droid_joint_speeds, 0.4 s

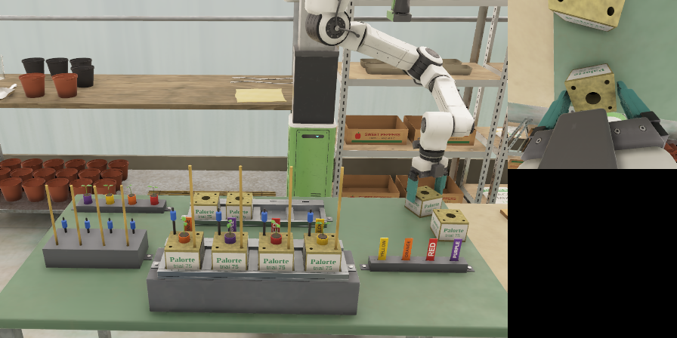R joints -110 70 113 103 -65 -74 -24, 558 303 55, 0 0 -100, 39 -92 0, 90. Torso joints 583. Base. Camera 1905 -155 738, -91 -4 -41, -5 100 0

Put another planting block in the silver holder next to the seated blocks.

[0.00, -0.01, 0.00, -0.01, 0.00, 0.01, 0.01, 0.25, 0.000, 0.000, 0.000, 0.000]
